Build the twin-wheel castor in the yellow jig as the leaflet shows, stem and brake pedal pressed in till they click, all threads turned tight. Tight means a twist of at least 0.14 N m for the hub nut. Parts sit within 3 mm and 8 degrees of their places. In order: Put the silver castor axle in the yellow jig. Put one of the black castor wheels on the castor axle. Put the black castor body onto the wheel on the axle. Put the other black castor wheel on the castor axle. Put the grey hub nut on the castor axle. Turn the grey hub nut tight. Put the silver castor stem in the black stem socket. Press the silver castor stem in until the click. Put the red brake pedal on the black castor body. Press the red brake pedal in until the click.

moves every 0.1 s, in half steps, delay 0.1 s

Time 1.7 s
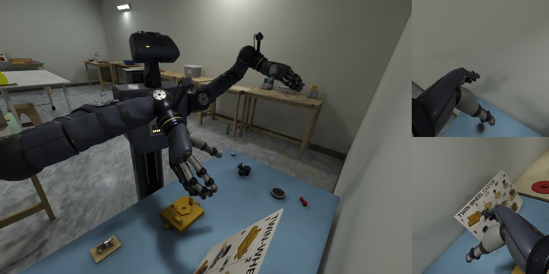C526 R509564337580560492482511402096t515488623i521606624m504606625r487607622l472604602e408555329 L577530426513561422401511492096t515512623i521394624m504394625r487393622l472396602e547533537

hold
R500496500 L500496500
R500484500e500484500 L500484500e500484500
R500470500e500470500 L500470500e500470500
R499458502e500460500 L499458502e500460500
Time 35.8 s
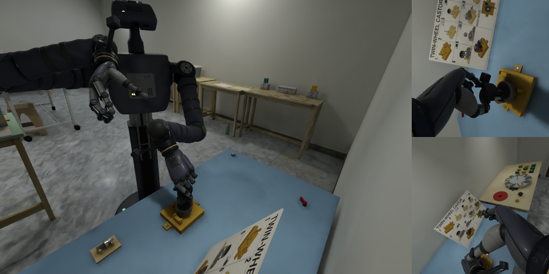C526 R454534361576560474460511409096t515488623i521606624m504606625r487607622l472604602e354525378 L488610368541589517466498594031t515484624i515423625m507455563r490457556l478458551e491593452

L501522503497500501500
hold
L500500500
hold
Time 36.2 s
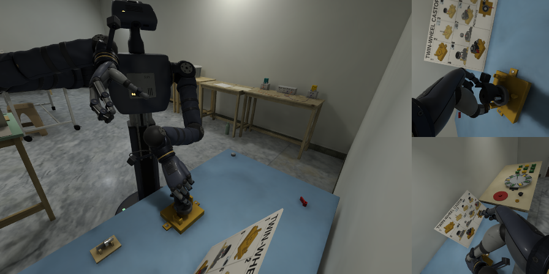C526 R454534362576560474460511409096t515488623i521606624m504606625r487607622l472604602e354525378 L488614368541590516465499594031t515484624i515423625m507455563r490457556l478458551e491594453

hold
L502502501498500504500
L504504502494498506500
L502506501
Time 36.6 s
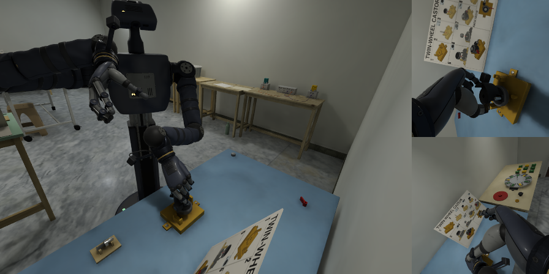C526 R454534361576560474460511409096t515488623i521606624m504606625r487607622l472604602e354525378 L488614368540590515465500594031t515484624i515423625m507455563r490457556l478458551e491595454

L500504500
L500504500
L500506500
L500506500
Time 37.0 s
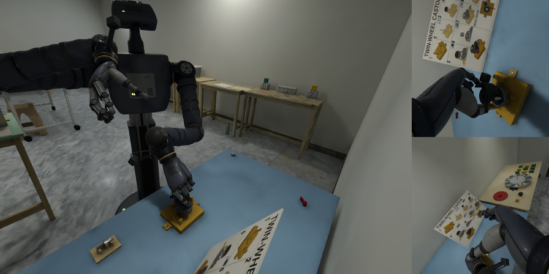C526 R454534361576560474460511409096t515488623i521606624m504606625r487607622l472604602e354525378 L488615368539591514464500593031t515484624i515423625m507455563r490457556l478458551e491595454

L500506500e506496501
hold
hold
hold
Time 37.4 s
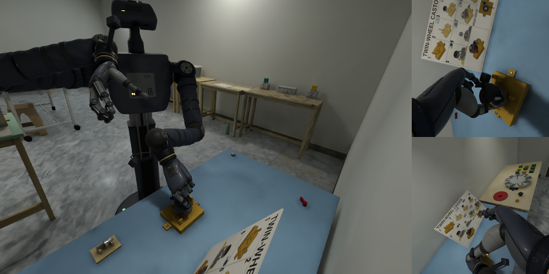C526 R454534362576560474460511409096t515488623i521606624m504606625r487607622l472604602e354525378 L488616368539591514464500593031t515484624i515423625m507455563r490457556l478458551e492595454

hold
L501508503
L501516503
L500520500
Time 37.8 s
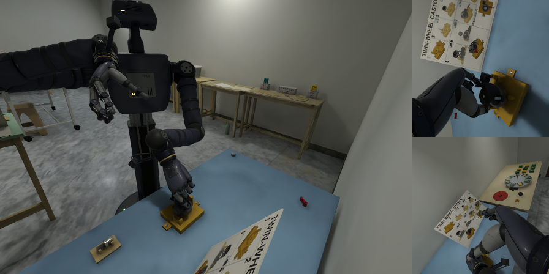C526 R454534362576560474460511409096t515488623i521606624m504606625r487607622l472604602e354525378 L488618368539591514464500593031t515484624i515423625m507455563r490457556l478458551e492595455

L500520500
L498518499
L500514500
L499510502
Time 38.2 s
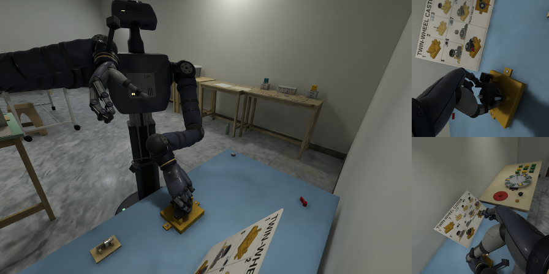C526 R454534362576560474460511409096t515488623i521606624m504606625r487607622l472604602e354525378 L488622368539591514464500593031t515484624i515423625m507455563r490457556l478458551e491596456

L500508500
L500506500
hold
hold
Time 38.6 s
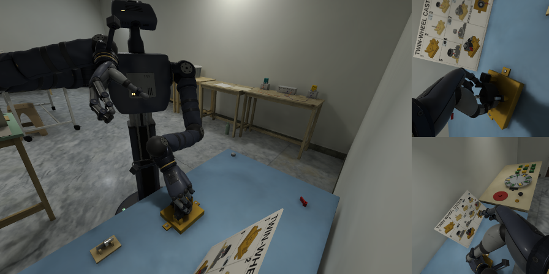C526 R454534362576560474460511409096t515488623i521606624m504606625r487607622l472604602e354525378 L488623368539591514464500593030t514484624i515423625m507455563r490457556l478458551e491597456

hold
Rm500499500
Ri498500500m500485500r500492501l500499501
Ri496500500m500453485r500462496l502480507
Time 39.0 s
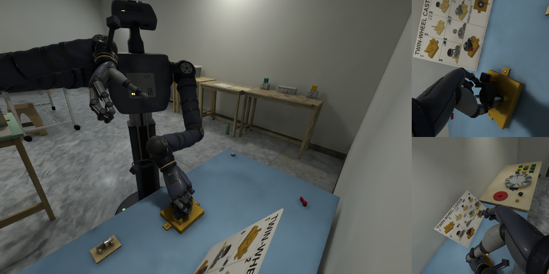C526 R454534362576560474460511409096t515488623i521606624m504602625r487605622l472604602e354525378 L488623368539591514464500593030t514484624i515423625m507455563r490457556l478458551e491597456

Ri495500500m501446465r502438471l505448498
Rm502461454r502449450l507439471
Ri498500500m502484466r503477452l505462452
Rr501496475l502489465
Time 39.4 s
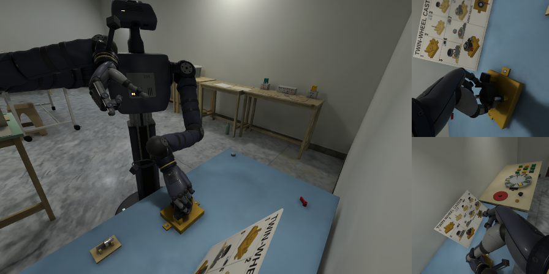C526 R454534362576560474460511409072t515488623i516604624m506545579r490540575l479538576e354525378 L488623368539591514464500593030t514484624i515423625m507455563r490457556l478458551e491597456

Rl500501484
Rr500500498
L500502500t501483497i501516497
Rl500500499 Lt501500500i500501500
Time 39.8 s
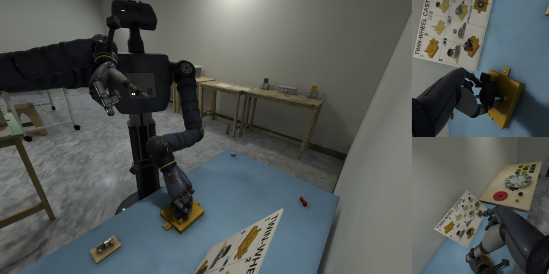C526 R454534362576560474460511409072t515488623i515606624m506543575r490540566l479539561e354525378 L488624368539591514464500593031t514485624i515422625m507455563r490457556l478458551e491597456

Lt500501500i500499500
L502502501t500503500i500498500
Lt500503500i500497500
Lt500507500i500493500m500501503r500501502l500501501
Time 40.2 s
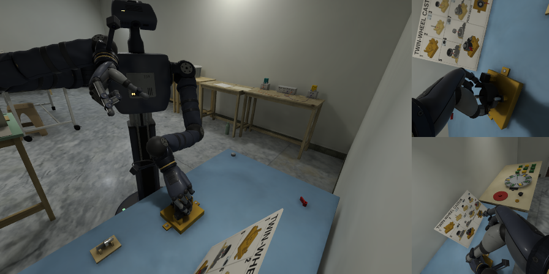C526 R454534362576560474460511409072t515488623i515606624m506543575r490540566l478539560e354525378 L488624368539591514464500593036t514488624i515419625m507455563r490457556l478458551e491597456

Lt501505500i500495500m500501506r500504504l500500503
Li500498500m500500506r500501505l500501504
Lt501500500m500500506r500501503
Lm500500505r500499504l501503504
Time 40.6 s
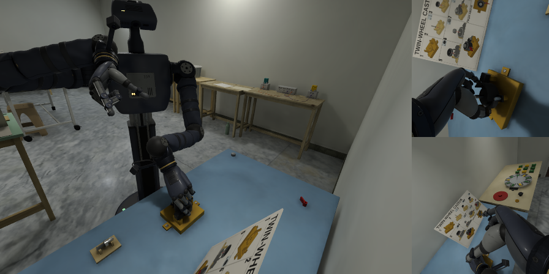C526 R454534362576560474460511409072t515488623i515606624m506543575r490540566l478539560e354525378 L488624368539591514464500593042t515493624i515415625m507456570r490459561l478459555e491597456

L500498500t500499500m500500504l501502503
Lr500499503l501501503
L500486500r500500502
L500468500m500500501
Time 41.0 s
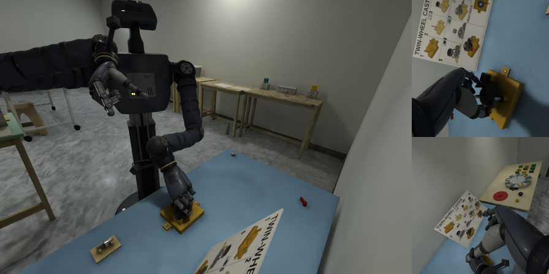C526 R454534362576560474460511409072t515488623i515606624m506543575r490540566l478539560e354525378 L488623368539591514464500593042t515492624i515415625m507456574r490459564l479461559e491597456

L511454508r500501501l500500501
L530452525502502496500r500501501
L550460543503502495500
L567474557503502495500
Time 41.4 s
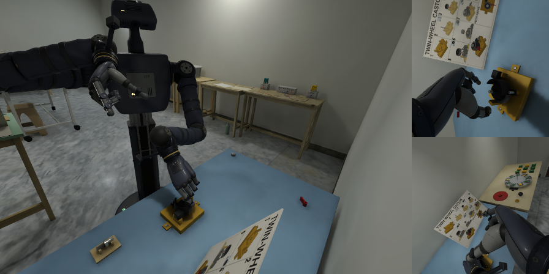C526 R454534361576560474460511409072t515488623i515606624m506543575r490540566l478539560e354525378 L495613373541590514465501594041t515492624i515415625m507456574r490460566l479461560e497596458

L575484563503502495500
L577488564504502493500
L576490562504502493500e562502558
L575492563504502493500
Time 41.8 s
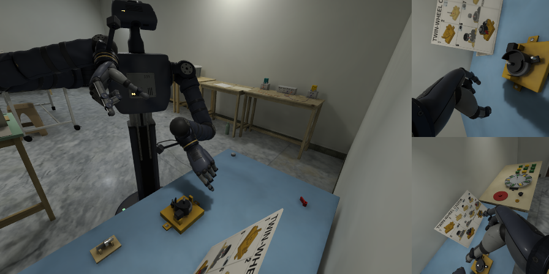C526 R454534362576560474460511409072t515488623i515606624m506543575r490540566l478539560e354525378 L512610386545588515467501594041t515492624i515415625m507456574r490460566l479461560e510598471

L575492563504502493500
L575494563504502493500
L578492562502502492500
L577492564501502494500
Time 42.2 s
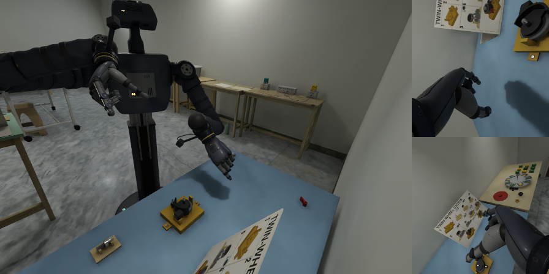C526 R454534362576560474460511409072t515488623i515606624m506543575r490540566l478539560e354525378 L529608400551585516469501595041t515492624i515415625m507456574r490460566l479461560e521597486

L575494563503502495500
L575496563504502493500
L575494563502502492500e545466581
L577494564502502492500
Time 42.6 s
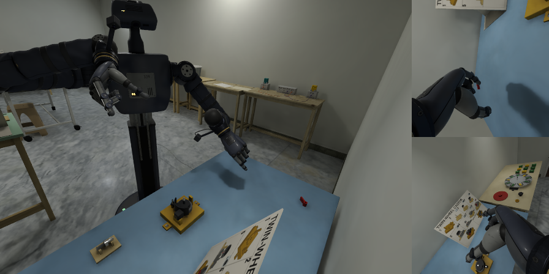C526 R454534362576560474460511409072t515488623i515606624m506543575r490540566l478539560e354525378 L546607414555582516471501596041t515492624i515415625m507456574r490460566l479461560e531592503

L577496564504502493500
L575496563503504495500
L574494561501502494500
L569494558501502494500
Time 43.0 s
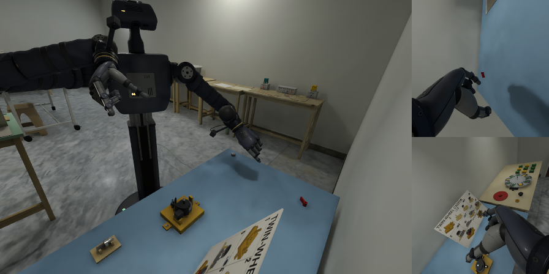C526 R454534362576560474460511409072t515488623i515606624m506543575r490540566l478539560e354525378 L563605428560579516473501596041t515492624i515415625m507456574r490460566l479461560e538581521

L557496549503502495500
L544498535
L527498521501500498500
hold
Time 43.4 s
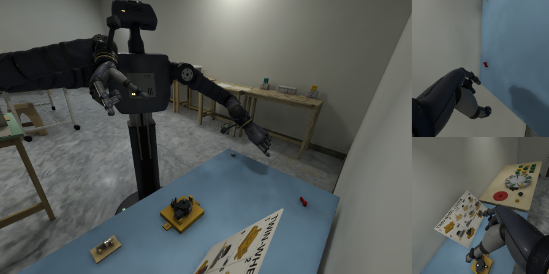C526 R454534362576560474460511409072t515488623i515606624m506543575r490540566l478539560e354525378 L574605436562577516474500597041t515492624i515415625m507456574r490460566l479461560e541573531

L502500501501500498500
L500500500
hold
hold
R503502504503498499500
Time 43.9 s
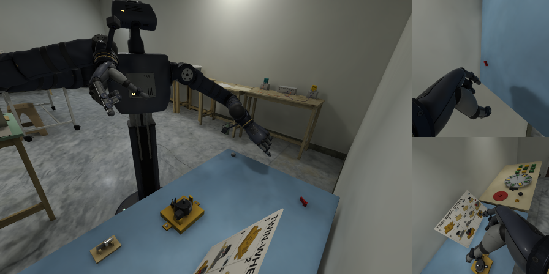C526 R454534362576560474460511409072t515488623i515606624m506543575r490540566l478539560e354525378 L574605436562576517474500597041t515492624i515415625m507456574r490460566l479461560e541573531

R510508507508496498500
R516514513515494494500
R522520519521490491500
R528522524528488490500e501512498
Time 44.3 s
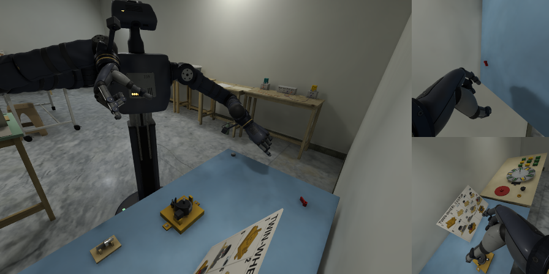C526 R458537365579559484465522409072t515488623i515606624m506543575r490540566l478539560e355528377 L574605436562576517474500597041t515492624i515415625m507456574r490460566l479461560e541573531

R533522531533486489500e504514497
R537520541538484484500e504522497
R539520546545482479500e504526500
R540512551554482477500e503526499
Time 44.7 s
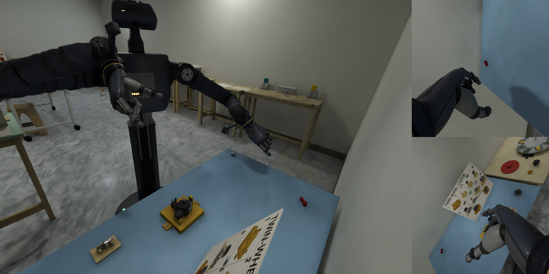C526 R467541374587549510480552417072t515488623i515606624m506543575r490540566l478539560e356532377 L574605436562576517474500597041t515492624i515415625m507456574r490460566l479461560e541573531

R543500555560484473500e505534498
R542486557565486469500e507540499
R541472554571488466500e506538501
R537456545578490460500e503538504
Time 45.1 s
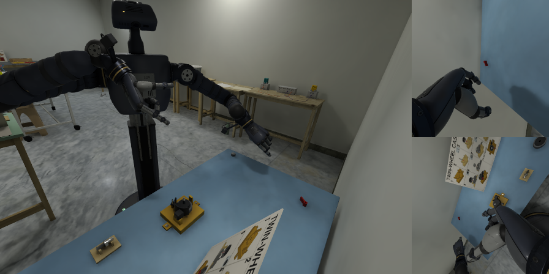C526 R476537387592516536504587451072t515488623i515606624m506543575r490540566l478539560e358539377 L574605436562576517474500597041t515492624i515415625m507456574r490460566l479461560e541573531

R529440530584494459500e500544504
R522426505589500457500e502546505
R516416479594504456500e505548507
R505412448602510455500e501550510
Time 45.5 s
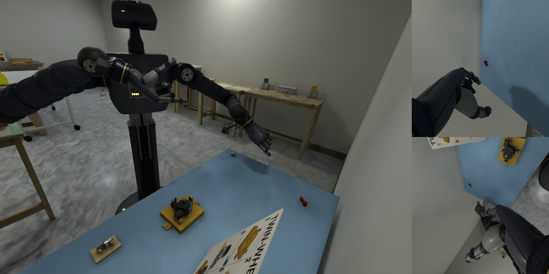C526 R482520389588462528536592514072t515488623i515606624m506543575r490540566l478539560e359549378 L574605436562576517474500597041t515492624i515415625m507456574r490460566l479461560e541573531

R492416414608514456500e498550512
R476428380614518457500e495548513
R461450349619522460500e494548515
R445478325622522459500e491546516
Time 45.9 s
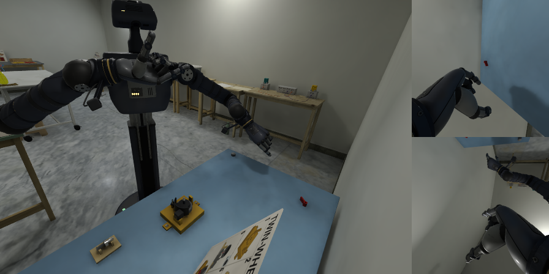C526 R477503362570436468565538566072t515488623i515606624m506543575r490540566l478539560e358558381 L574605436562576517474500597041t515492624i515415625m507456574r490460566l479461560e541573531

R431508313625522458500
R419542309627524459500
R407574318626524457500
R399602334624522456500
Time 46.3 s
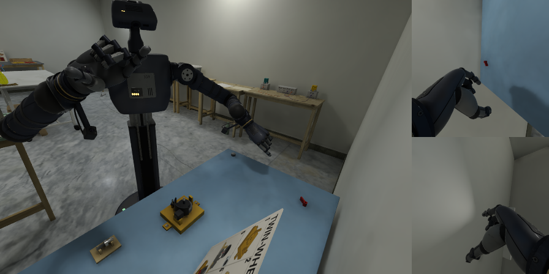C526 R458512319543478413574453549072t515488623i515606624m506543575r490540566l478539560e355566384 L574605436562576517474500597041t515492624i515415625m507456574r490460566l479461560e541573531

R398624356621522454500
R399636380614524453500e488532518
R405648407609526454500
R412650436603526456500
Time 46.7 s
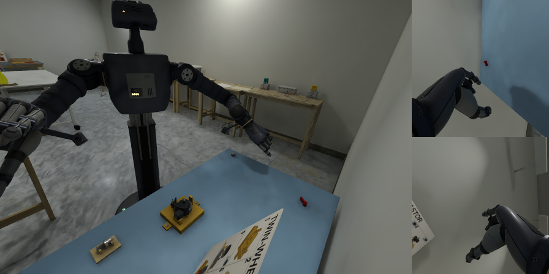C526 R435545292533544416550417476072t515488623i515606624m506543575r490540566l478539560e352572388 L574605436562576517474500597041t515492624i515415625m507456574r490460566l479461560e541573531

R417644460595526458500
R426636481587524461500
R438624496579524463500
R448610508573522467500
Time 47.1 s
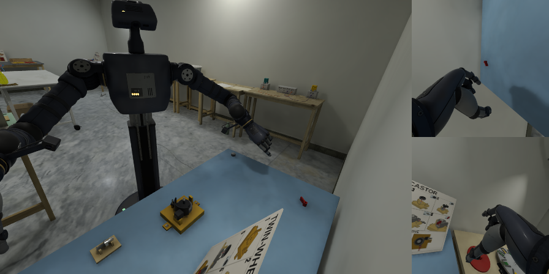C526 R419576289541578452516443420072t515488623i515606624m506543575r490540566l478539560e349577392 L574605436562576517474500597041t515492624i515415625m507456574r490460566l479461560e541573531

R456594517564520471500
R464578521556518476500e486504509
R472564521547514480500
R478550520539512482500
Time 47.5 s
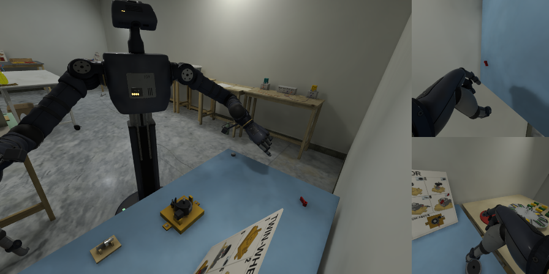C526 R412595294553582481495481402072t515488623i515606624m506543575r490540566l478539560e346579394 L574605436562576517474500597041t515492624i515415625m507456574r490460566l479461560e541573531

R483538518530510487500
R490526515521506491500
R493514510514504496500
hold
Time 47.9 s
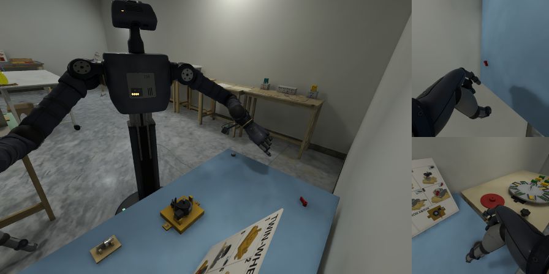C526 R409601298559580493489499401072t515488623i515606624m506543575r490540566l478539560e346580395 L574605436562576517474500597041t515492624i515415625m507456574r490460566l479461560e541573531

R500500500503500499500
R500500500
R500500500
R500500500t500501500i500499500
R500512500t500510502i500491502
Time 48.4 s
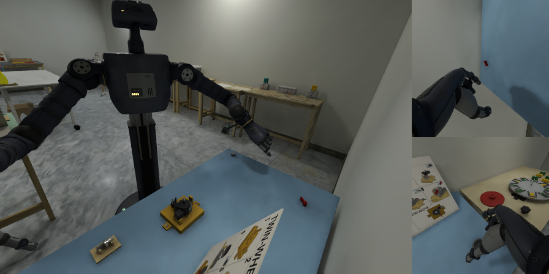C526 R409601298560580494489501401072t515488623i515605624m506543575r490540566l478539560e346580395 L574605436562576517474500597041t515492624i515415625m507456574r490460566l479461560e541573531

R500530500t500511503i500489503m500500499r500500499l501500499
R500552500t500503501i500497501r500500499
R500570500t500504501i500495501
R500576500t500519501i500480501m500500498r500500498l500500498
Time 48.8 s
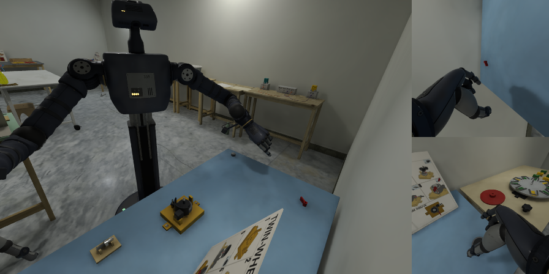C526 R409610298560580494489501401059t515496625i515597626m506543574r490540565l479539559e347583397 L574605436562576517474500597041t515492624i515415625m507456574r490460566l479461560e541573531

R498574499t501536499i502464499m500500497r500500497l500500497
R500560500t500492498i500508498m500500499r500500499l500500499
R500542500t500486498i499516498m500500502r500500502l500500502
R499524502t500486498i499516498r500500502l500500502
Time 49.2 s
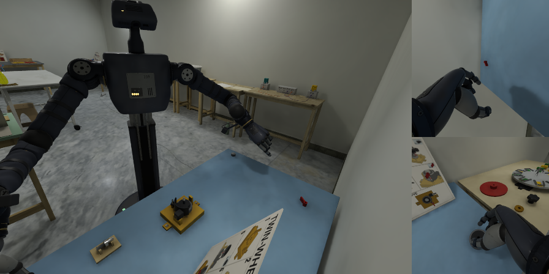C526 R409624298560580494489501401038t515510626i516583627m506543572r490540563l479539557e350587399 L574605436562576517474500597041t515492624i515415625m507456574r490460566l479461560e541573531

R499510502t500493499i500507499r500500502
hold
Ri500504500
Rt500500499i500498500
